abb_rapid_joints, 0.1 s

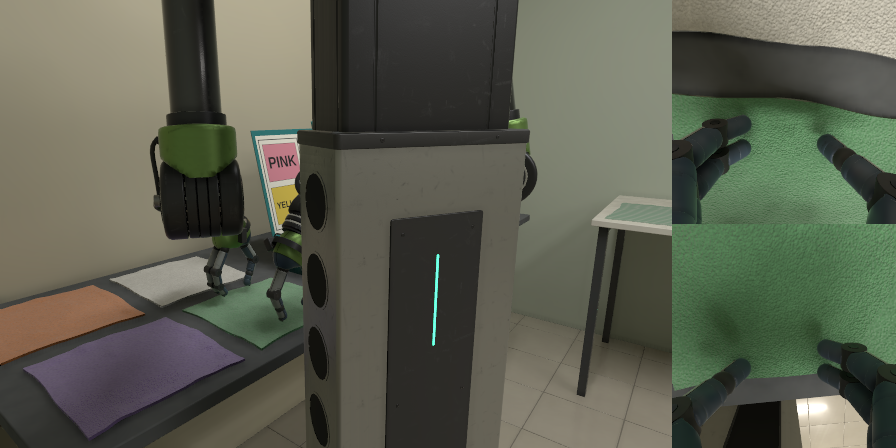R joints -52 -18 108 36 -75 109, 211 43 34, 1 -2 -100, 46 -89 2, 56, tips 0 -37 145, 12 36 146, -12 36 147. L joints -7 -16 106 33 -70 118, 385 131 34, -1 2 -100, 46 -89 -2, 56, tips 0 37 145, 12 -36 147, -12 -36 147. Torso joints 704. Base. Camera -583 299 399, 89 -38 -23, -40 -92 0
T_ROB_R: MoveAbsJ [-51.9,-18.2,108.0,36.2,-74.8,109.4], vmax, fine, tool0;
T_ROB_R: g_MoveTo 56.2;
T_ROB_R: Set_thumb [0.0,-37.2,145.4];
T_ROB_R: Set_index [11.5,36.2,146.2];
T_ROB_R: Set_middle [-11.5,35.9,146.5];
T_ROB_L: MoveAbsJ [-6.6,-15.9,106.2,33.5,-69.6,118.1], vmax, fine, tool0;
T_ROB_L: g_MoveTo 55.9;
T_ROB_L: Set_thumb [0.0,37.3,145.4];
T_ROB_L: Set_index [11.5,-35.7,146.6];
T_ROB_L: Set_middle [-11.5,-35.7,146.8];
Set_torso [704.0];
Set_base [0.0,0.0,0.0];

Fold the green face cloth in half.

T_ROB_R: MoveAbsJ [-51.9,-18.1,105.3,36.7,-72.6,107.7], vmax, fine, tool0;
T_ROB_R: g_MoveTo 56.5;
T_ROB_R: Set_thumb [0.0,-37.7,145.4];
T_ROB_R: Set_index [11.5,36.8,146.1];
T_ROB_R: Set_middle [-11.5,35.8,146.6];
T_ROB_L: MoveAbsJ [-6.6,-15.6,103.4,34.1,-67.5,116.5], vmax, fine, tool0;
T_ROB_L: g_MoveTo 56.1;
T_ROB_L: Set_thumb [0.0,37.8,145.2];
T_ROB_L: Set_index [11.5,-35.6,146.9];
T_ROB_L: Set_middle [-11.5,-35.8,146.7];
Set_base [-0.1,-0.2,0.0];
